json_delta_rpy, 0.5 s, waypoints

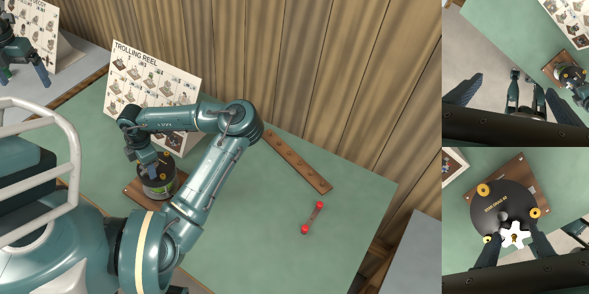R 368 -92 157, -1 -1 -100, -75 -66 1, 50. L 438 208 415, 0 0 -100, 0 -100 0, 110. Base. Camera -223 -403 990, 64 9 -77, 11 -99 -3

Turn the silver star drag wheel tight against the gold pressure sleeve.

{"right": {"position": {"x": -0.5, "y": 0.4, "z": 0.0}, "rotation": {"roll": -0.1, "pitch": 0.0, "yaw": -7.8}, "grip": 0.40}, "left": {"position": {"x": 0.0, "y": 0.6, "z": 0.1}, "rotation": {"roll": 0.1, "pitch": -0.3, "yaw": 0.0}}, "base": {"forward": -0.2, "left": 0.2, "turn_left": 0.0}}
